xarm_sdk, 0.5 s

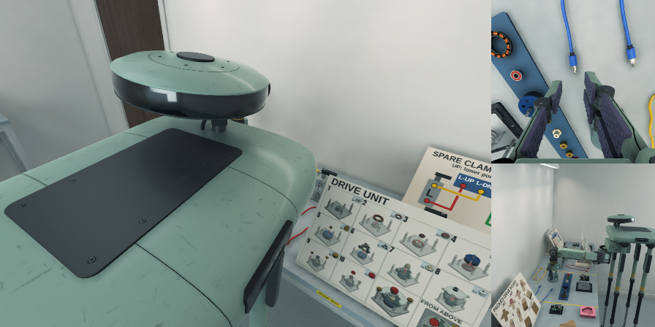R 704 304 96, -1 0 -100, 87 -49 0, 30. Base. Camera -179 -252 681, 72 42 -55, 51 -86 2
arm.set_servo_cartesian([704.1, 304.2, 96.1, -179.8, 0.3, 60.9])
arm.set_gripper_position(214)
base.move(0.0, 0.0, 0.0)

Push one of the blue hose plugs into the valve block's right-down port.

arm.set_servo_cartesian([712.0, 318.0, 82.3, -179.9, -0.2, 69.5])
